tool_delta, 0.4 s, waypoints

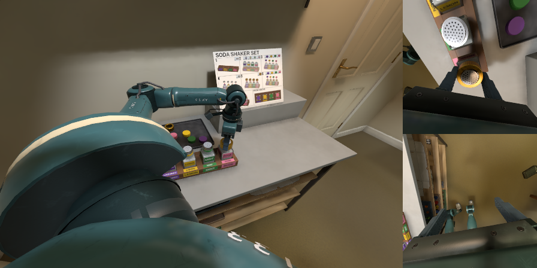R 522 230 26, 0 100 0, 59 0 -81, 110. L 107 396 415, -2 100 -1, 27 2 96, 53. Base. Head 54 40. Camera 510, 0 64 77, 100 0 0

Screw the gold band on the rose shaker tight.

R500500500 L501501501500501604490 B500500500 E499500
